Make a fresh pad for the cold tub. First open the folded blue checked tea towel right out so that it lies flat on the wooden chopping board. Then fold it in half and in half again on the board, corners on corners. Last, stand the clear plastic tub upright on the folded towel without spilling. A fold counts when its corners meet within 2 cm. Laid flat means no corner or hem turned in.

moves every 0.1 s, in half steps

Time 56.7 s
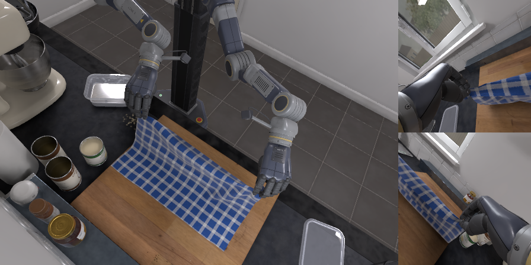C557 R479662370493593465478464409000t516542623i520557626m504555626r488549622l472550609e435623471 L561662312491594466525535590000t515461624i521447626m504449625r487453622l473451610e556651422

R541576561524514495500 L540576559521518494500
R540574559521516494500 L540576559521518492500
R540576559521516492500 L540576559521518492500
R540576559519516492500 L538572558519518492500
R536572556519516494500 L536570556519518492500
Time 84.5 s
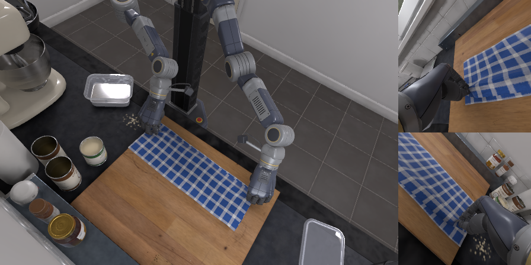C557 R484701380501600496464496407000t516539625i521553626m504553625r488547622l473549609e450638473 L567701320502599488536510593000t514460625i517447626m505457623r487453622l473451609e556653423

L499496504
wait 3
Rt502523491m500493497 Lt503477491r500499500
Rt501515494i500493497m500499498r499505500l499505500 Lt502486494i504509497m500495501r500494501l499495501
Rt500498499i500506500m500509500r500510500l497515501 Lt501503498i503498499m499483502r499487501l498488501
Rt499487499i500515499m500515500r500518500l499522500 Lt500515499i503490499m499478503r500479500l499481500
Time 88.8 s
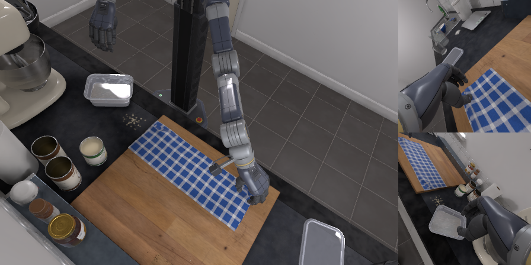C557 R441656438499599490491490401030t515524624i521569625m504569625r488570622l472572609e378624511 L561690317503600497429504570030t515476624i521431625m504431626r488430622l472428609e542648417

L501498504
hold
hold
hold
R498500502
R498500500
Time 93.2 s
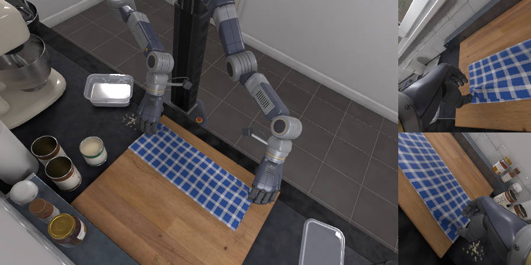C557 R484696381501600502477502403030t515524624i521569625m504569625r488570622l472572609e447636473 L568692321498599490531510594030t515476624i521431625m504431626r488430622l472428609e557652424

R501522504 L495512493492496500500
R500516508 L495512493492498500500
R500514508 L495510495492498500500
R499508506 L496506499
hold
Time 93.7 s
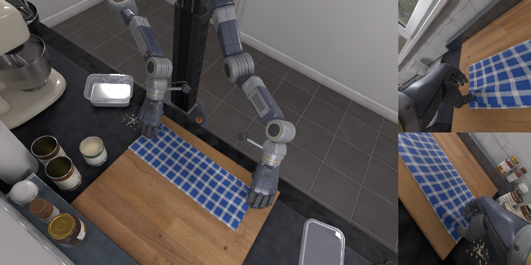C557 R484702381500600502481502402030t515524624i521569625m504569625r488570622l472572609e448638473 L567696318499599483529516594030t515476624i521431625m504431626r488430622l472428609e555655424

hold
hold
R500500508t500496500i500505500m500505500r500505500l500504500 L501504504
R500500510t500491500i500510500m501510500r500508500l500508500 L501510504
R498500513i500511500m501511500 L501512504
R498500513t500492500i500510500m501510501 L501512506
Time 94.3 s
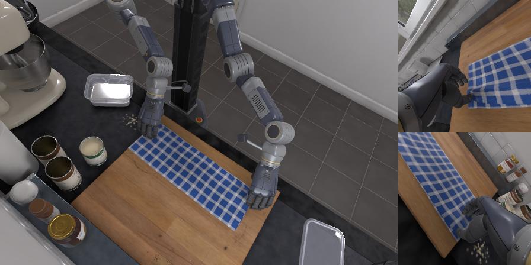C557 R484702382500600502481502402043t515518624i521576625m504576625r487576622l472579609e446639473 L567698318499599483529516594030t515476624i521431625m504431626r488430622l472428609e555655424

R500500510t500497500 L503510504
R500502508t500500501m500504501 L507510503
R500502508502500500500t500504500r500498500l500498500 L507506503
Rt501510499i500496500m499499500l500497500 L507506505
Rt501516498i500491500m500496500 L507504505
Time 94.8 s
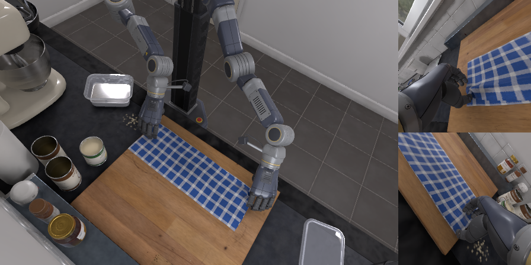C557 R485702383500600502481502402048t515518624i521582625m504581625r488576622l472578609e445639473 L569701318499599483529516594030t515476624i521431625m504431626r488430622l472428609e555654424

R497502505t501520496i500488499m500494499 L509502504
Rt501513497m500494499r500498500l500498500 L509500506
Rt500505499m500495500r500495500l500496500 L509500506
Rt499482503i500506501m500502502r500503500l500503500 L509500506
Ri500508501r500504500 L509500506
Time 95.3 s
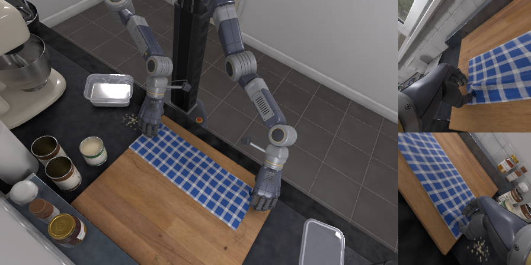C557 R484702383501600503481503402025t516532622i521572625m504574624r488573622l472575609e445639473 L572702318499599483529516594029t516475624i521431625m504431626r488430622l472428609e557652423

Ri500509501m500504502
Rm500504501 Lt498502500
Ri500504500m499504501
Rt500499500i500502500
L499496504
L499484506
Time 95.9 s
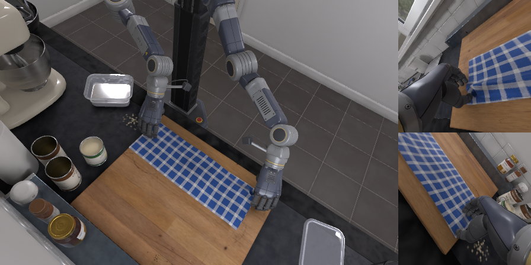C557 R485702383500600503481503402046t515517624i521580625m504577625r487578622l472579609e445639473 L572701318499599483529516594030t515475624i521431625m504431626r488430622l472428609e557652423

Ri500499500m500504501 L495472507500500500500t498502500
L476474515510498500500t500500501
L458486523522498500500t501499500
Ri500498500 L459500520520498500500t501499500
L474506513512498500500
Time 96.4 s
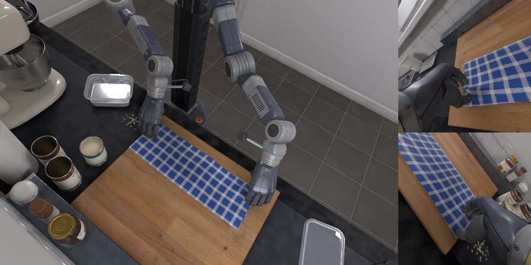C557 R484702383500600503481503402046t515517624i521579625m504577625r487578622l472579609e445639473 L566698322499600495528505596030t515476624i521431625m504431626r488430622l472428609e555653423

R499502504 L489512508
Ri500498500 L495514505502500502500
L497516505
Ri500498500 L499514504
L499508504
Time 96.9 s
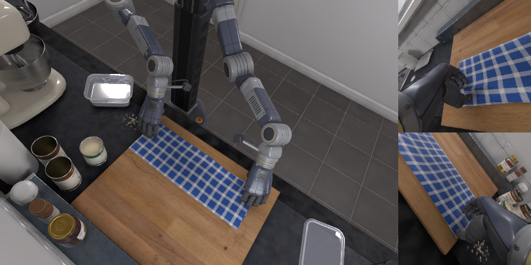C557 R485702383500600503481503402046t515517624i521578625m504577625r487578622l472579609e445639473 L565702323499600498527503596030t515476624i521431625m504431626r488430622l472428609e554654423

hold
hold
Rm501503501 L499502506t501505500i500496500m500495499r500496500l500496500
L500502510t501509500i500493500m500493499r500493500l500493500
L502502510t501510500m500493500
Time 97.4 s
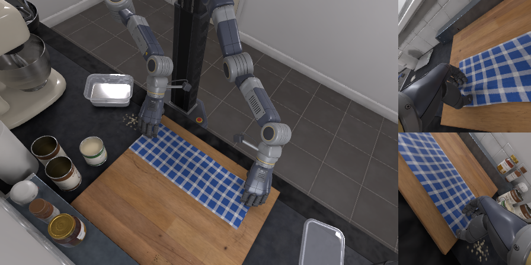C557 R484702383500600503481503402045t515517624i521577625m504578625r487578622l472580609e445639473 L565702324499600497527503596038t515479624i521426625m504426625r488425622l472423609e554654424

L502502510t500509500
L502502510t500507500
L502502510
R499502504i501500500m500503502
Lt500503501
Lt500497500i500501500m500501500r500506500l500506500
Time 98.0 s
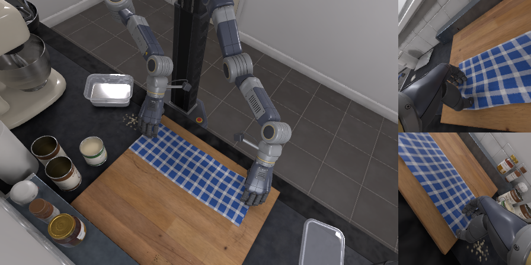C557 R484702383500600502481502402045t515517624i522577625m504578626r487578622l472579609e445639473 L565702325499600497527503596047t515485624i521424625m504424625r488423622l472421609e555656425

Ri499500500m499503501 Lt500492500i500503500m500502500
Lt500487498i500506499m500503499
Lt500489499
Lt500494500i500503500m500503500r500502500l500502500
Lt500500501r500503500l500503500
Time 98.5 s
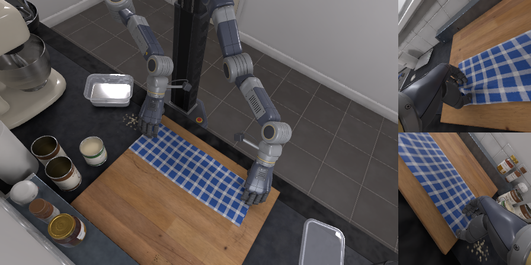C557 R485702383500600502481502402045t515517624i521577625m504578626r487578622l472580609e445639473 L565702325499600498527503596031t515474623i521429624m504427625r488429622l472427609e555656425

Lr500504500l500504500
Li500501500m500502500r500504500l501504500
hold
Rm500502500 L499502504504500499500t500505500i500497500m500498500r500496500l500496501
L499502504506500499500t500512501i500490501m500491501r500488500l500488501
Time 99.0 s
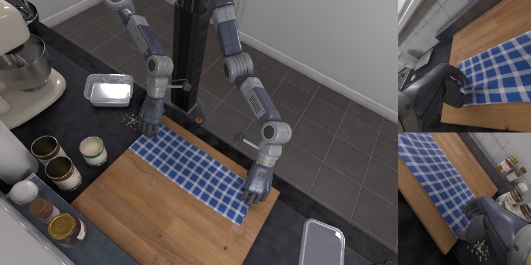C557 R485702383500600502481502402045t515517624i521577625m504578626r487578622l472580609e445639473 L565702325499600499527502596031t515475624i521430625m504429625r488433622l473431609e555655424

L499502506t500515500i500487500m500487500r500486500l500485500
Lt500515500i500489500m500488500r500488500
Ri500501500m501502501 L502502508t500512500m499490500r500491499l500493499
L502502508t500509500m499492500l500495500
Lt500506500l500497500
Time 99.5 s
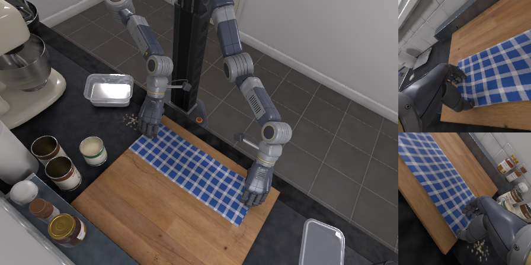C557 R484702383500600503481503402045t515517624i521577625m504578625r487578622l472580609e445639473 L565702326499600500527500596061t515492624i521416625m504416625r488416621l472414609e555655424

Ri501501500 Lm500495501r500499500
Rm500501501 Lm500496501
Lt500502500m500497501
hold
Lt500499500i500501500r500504500l500503500
Ri499500500m499501501 L501498504t500493500i500504500m500501500r500505500l500505500
L501486504t500488500i500506500m500503500
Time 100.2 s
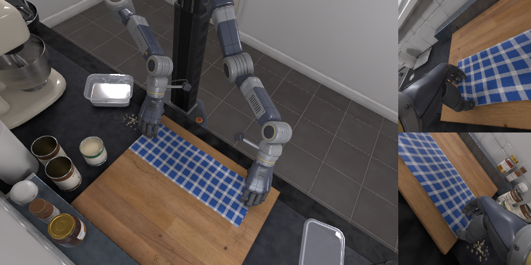C557 R484702383500600502481503402046t515517624i521578625m504577625r487578622l472580609e445639473 L565702326499600500527500596060t515490624i521418625m504414625r488419621l472417609e555655424

L498474500500498498500t501487500i500507500m500504500r500503500l500503500
L495466495498488498500t500492500m500504500r500504500l500503500
L492466489498476500500t500507500i500495500m500499500r500495500l500495500
L491470487496470501500l500494500e498500498
L489472486496468501500m500498500
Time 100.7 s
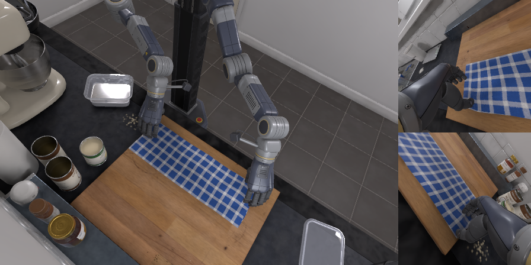C557 R485702383500600502481503402045t515517624i521578625m504577625r487578622l472580609e445639473 L564694323500600498509502600057t515489624i521417625m504416625r488416621l472414609e554656424

L491474487496470501500
Rm500502501 L491476487496476501500
L495486495498486500500
hold
hold
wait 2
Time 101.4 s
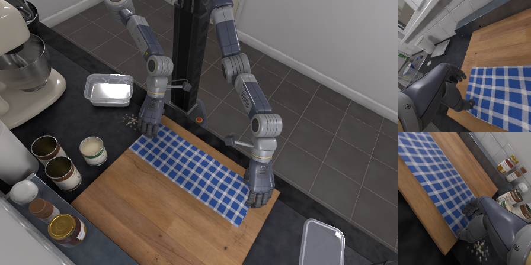C557 R485702383500600502481502402045t515517624i521578625m504577625r487578622l472579609e445639473 L563691320500600496495504600060t515490624i521416625m504416625r488415621l472413609e553656424

R497486505m501502501 L498500500498486502500t500493500i500505500m500505500r500505500l500504500
R495470507 L496502499499470504500
R491454516498498500500m501500500e463480497 L496502499499464504500i500505500r500505500l500504500
R484444530496494501500m500499499e436476498 L496500501499464504500t500496500i500505500m500505500r500505500l500504500
R472432544494492499500 L496498501499464504500t500501500i500501500m500500501r500505500l500505500
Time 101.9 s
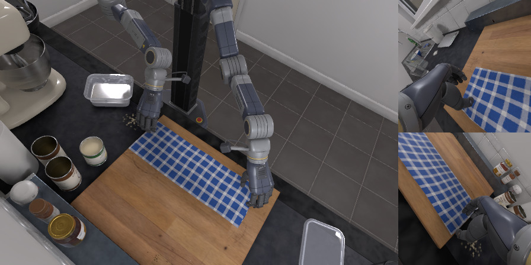C557 R483694386500600501483501402046t515517624i521578625m505579626r487578622l472580609e436635473 L562692319497600495471504596047t515484624i521422625m504421625r488421621l472418609e550657424

R466422554492490500500m499499499 L494498499499464504500t500495500i500503500m500501500
R461424559492488502500 L496500501497464505500t500498500m500502500l500502500
R457428562494488501500 L498502500497464507500t500494500i500503500
R452438567496484501500e413480534 L498502498499464506500t500501500i500501500
R447448570498480500500e413484542 L496500499499464506500t500501500
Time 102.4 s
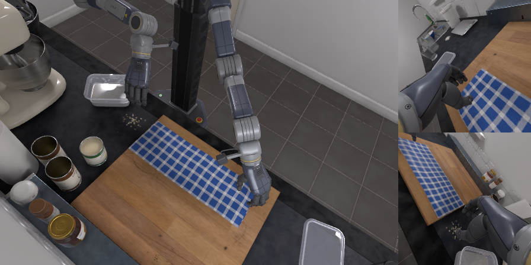C557 R472675401500600494494494400046t515517624i521578625m504577625r488578622l472580609e411630479 L561693318494600492440503580040t515480624i521425625m504424625r488424621l472422609e546655421

R439458573498478500500e413492552 L494502501499466504500
R436462576498478498500e413494562 L496500501499470504500
R436462578498476498500 L496498501498482502500
R438462576498476500500
R438462576498478500500 L501498506500498500500
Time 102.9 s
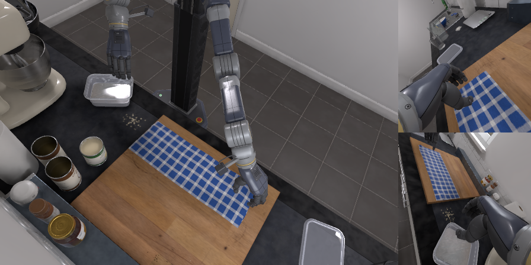C557 R457666419501600492513492401046t515517624i521578625m504577625r488578622l472580609e387629497 L560693317493599490425501566042t515482624i521425625m504424625r488424621l472422609e543652419

R438464576500478498500e438496586
R441466571500478498500 L501498504
R444468564498480500500
R457474551498486500500
R472482534500490500500
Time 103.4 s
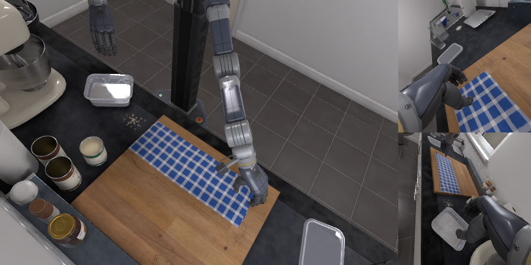C557 R440657438503599490531490406046t515517624i521578625m504577625r488578622l472580609e374630519 L560693317493599490424501565042t515482624i521425625m504424625r488424621l472422609e543652419

R487492517
hold
R500498502
hold
hold
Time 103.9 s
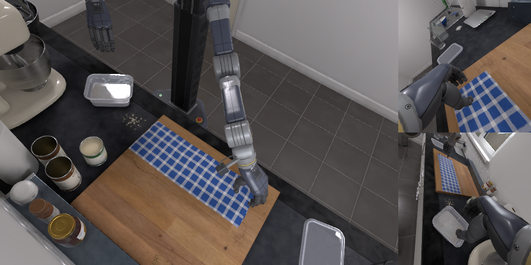C557 R439656440503600491534490406046t515517624i521578625m504577625r488578622l472580609e373630521 L560693317493599490424501565042t515482624i521425625m504424625r488424621l472422609e543652419

hold
hold
R500500502
hold
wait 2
L499512504
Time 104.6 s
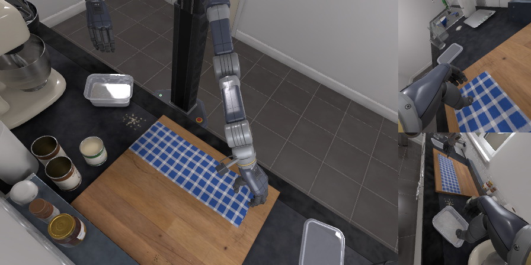C557 R439656439503600491534490406046t515517624i521578625m504577625r488578622l472580609e373630521 L560693317493599490424501565042t515482624i521425625m504424625r488424621l472422609e543652419

L497526505
L497534505
L498534502
L498526502
L499516504
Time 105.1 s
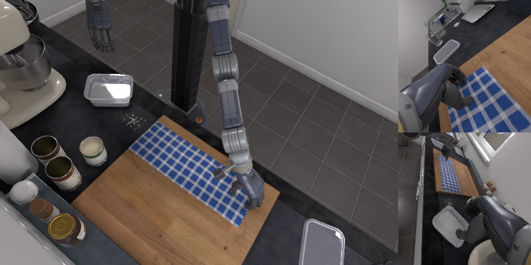C557 R439656439503600491534490406046t515517624i521578625m504577625r488578622l472580609e374630521 L560701317493599490424501565042t515482624i521425625m504424625r488424621l472422609e542653419

hold
L499504506
Lm500500501
hold
Lt500496500i500504500m500503501r500504500l500503500
Lt500493500i500507500m500507500r500507500l500507500
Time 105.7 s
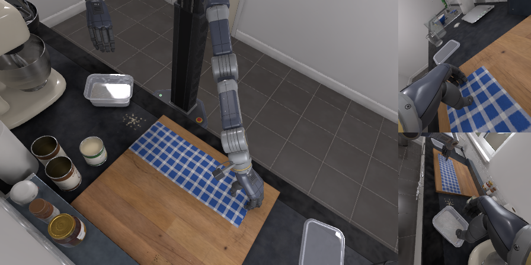C557 R439656440503599491534490406046t515517624i521578625m504577625r488578622l472580609e374630521 L560702317493599490424502565039t515480624i521427625m504425625r488426621l472424609e542653419

Lt501488498i500505499m500503499r500505500l500505500
Lt502477494i500511497m500506498r500505500l500505500
Lt503470490i500515496m500508498r500504500l500504500
Lt502477492
Lt501487495i500509498m500507499r500504500l500504500
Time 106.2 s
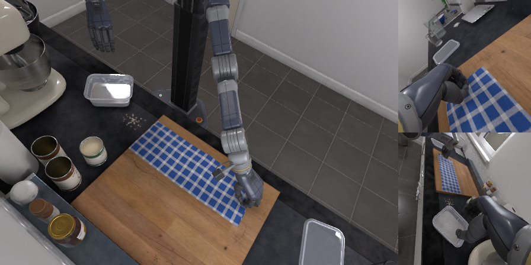C557 R439656439503600491534490406046t515517624i521578625m504577625r488578622l472580609e374630521 L560702317493599490424502565000t517451617i521442622m504436623r488433621l472431609e542653419

Lt497520507i500493503m500498502r500501500l500501500
Lm500498503
hold
Lm500498502r499500501
hold
L500498502500500500500m500497502
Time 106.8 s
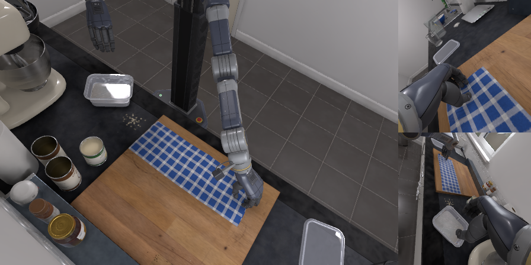C557 R439656440503599491534490406046t515517624i521578625m504577625r488578622l472580609e374630521 L560702317493599490424502565020t514471624i521435625m504436624r487434622l472432609e542653419

hold
Lr500500499
Lm500497501
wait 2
L501494504t501506500i500493500m500490500r500493500l501494500
L499488504t501511500i500489500m500484500r500489501l501490500
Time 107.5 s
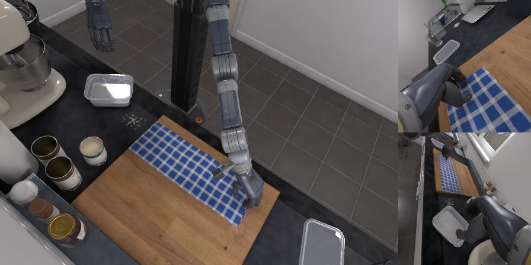C557 R439656439503600491534490406046t515517624i521578625m504577625r488578622l472580609e374630521 L560702317493599490424501565028t515474624i521432625m504430626r487431621l472429610e542653419

L497486507500500498500m500484500
L494486509499502496500m500495500
L494492509499502496500m500503500
L497496507500500498500
hold
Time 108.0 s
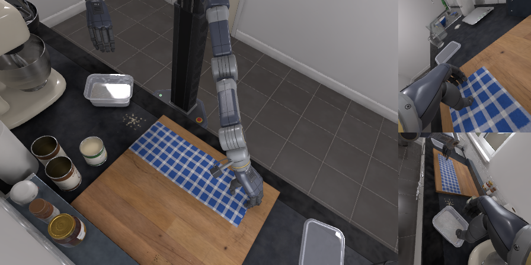C557 R439656440503600491534490406046t515517624i521578625m504577625r488578622l472580609e373630521 L559700318495599490425503566044t515482624i521424625m504423626r487424622l473422610e543655420

hold
hold
L498502502
L498508502
L499512504
L501510504
